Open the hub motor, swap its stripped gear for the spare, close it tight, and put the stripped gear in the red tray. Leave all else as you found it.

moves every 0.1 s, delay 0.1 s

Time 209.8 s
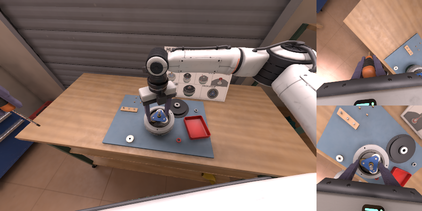C549 R498603321500600500592500538077e573531309 L388561299500600500567500574029e365522233 E492549

hold
R500500500500500500460
R500500500500500500460
R500500500500500500460
hold
R500500500500500500460
R500500500500500500490
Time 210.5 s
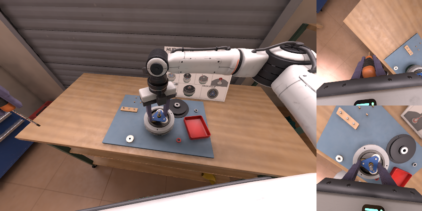C549 R498603321500600500592500538064e573532309 L388561299500600500567500574029e365522233 E492549

R500500500500500500490
R500500500500500500490
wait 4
R500487500
R500473500
R499467500
R494469500
R474478502
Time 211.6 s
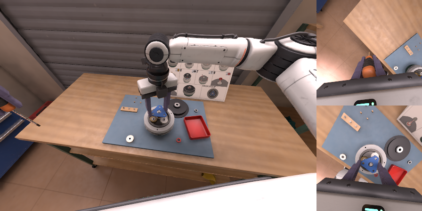C549 R498592321500600500592500538064e573527309 L388561299500600500567500574029e365522233 E492549

R454489502e454491503
R444499502e445494500
R444508503
R452525503
R463542502
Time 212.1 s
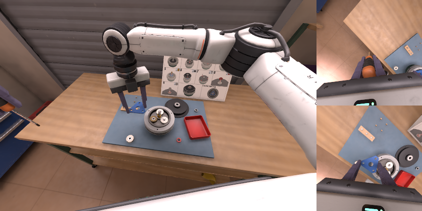C549 R472590322501600499592500538064e548524309 L388561299500600500567500574029e365522233 E492549

R476553502
R486556501e486529496
R493551501e492525497
R497541500e497520497
R500526500e498513499
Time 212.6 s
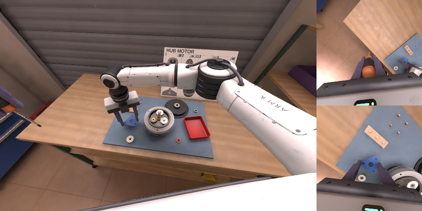C549 R462618323500600500592500538064e535538307 L388562299500600500567500574029e365521233 E492549

R500511501e501505499
hold
R501501500
hold
hold
R500500500500500500514
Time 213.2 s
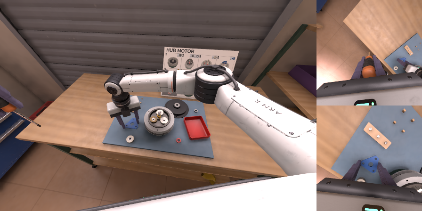C549 R462623323500600500592500538064e534543306 L388562299500600500567500574029e365522233 E492549

hold
hold
hold
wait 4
R500487500500506500500
R501472500500514500464
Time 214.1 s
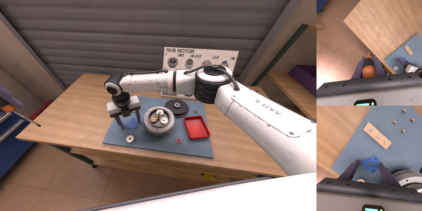C549 R462623323500600500592500538078e534543306 L388562299500600500567500574029e365522233 E492549

R503459500500526500500
R506452500500536500500e509473504 Le500500499
R512449499500541500500e513471504
R520452497499542500500e520472504
R531462496499542500500
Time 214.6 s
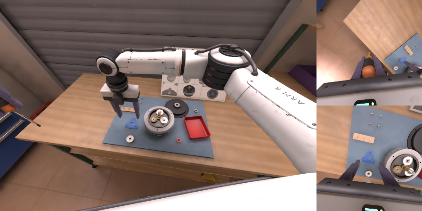C549 R465601323500600501599501485063e539531308 L388562299500600500567500574029e365522233 E492549

R541474496499542500500
R548487496499542500500
R550499495499540499500e549494500
R541506496499533499500
R528509497499524500500
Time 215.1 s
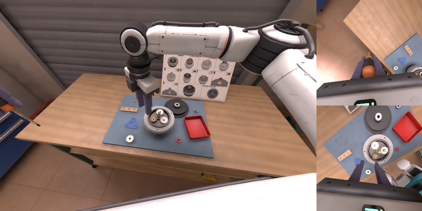C549 R487588321499600501559501419042e562522310 L388561299500600500567500574029e365522233 E492549

R514507498499513499500
R505503500499504499500
hold
hold
hold
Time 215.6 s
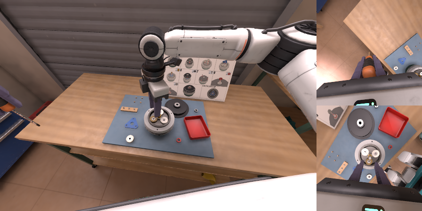C549 R495590320500600500538500408042e570523309 L388561299500600500567500574029e365522233 E492549

hold
hold
R499512499
R499524499
R500528500
R500525500
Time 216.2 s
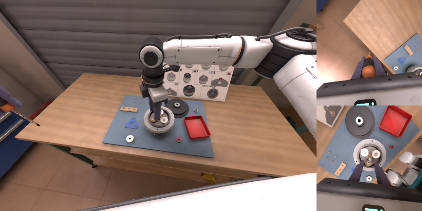C549 R495597320500600500539500408042e569525309 L388561299500600500567500574029e365522233 E492549

R500518500
R500511500
R500508500
R500507500
hold
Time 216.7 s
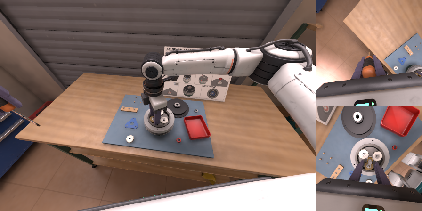C549 R495605320500600500539500408042e569530310 L388561299500600500567500574029e365522233 E492549

hold
R500500500500501500460
R500500500500501500460
R500500500500500500460
R500500500500500500464
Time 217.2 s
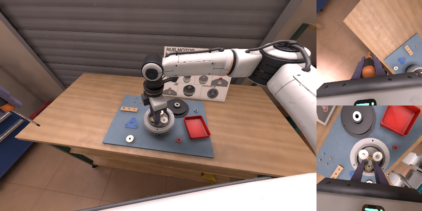C549 R495606320500600500538500408035e569531310 L388561299500600500567500574029e365522233 E492549

hold
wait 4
R500486500
R500472500e500484499
R500467500e502479498
R499469502
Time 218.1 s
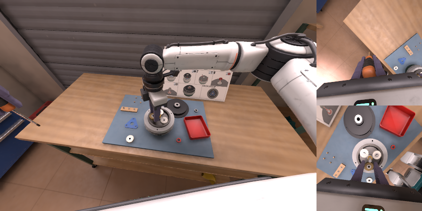C549 R495598320500600500538500408035e569528310 L388561299500600500567500574029e365522233 E492549

R495474514500501500500
R489480528500503500500
R483491542500504500500
R480505549500505500500
R483525544501506500500
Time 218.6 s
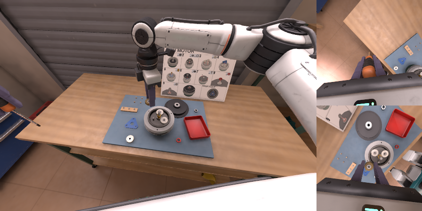C549 R489588334500600499534499406035e562523310 L388561299500600500567500574029e365522233 E492549

R487543534502505500500
R492554522502505500500e482527500
R495557513501505501500e489526499
R497551506501504501500
R499542502501504500500
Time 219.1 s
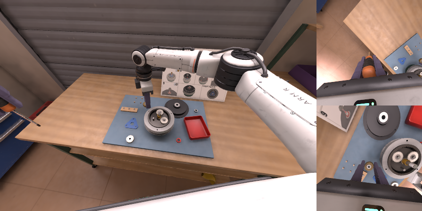C549 R484613348500600499524499403035e548535310 L388561299500600500567500574029e365522233 E492549

R500526500
R500512501
R500504500
hold
R500501500
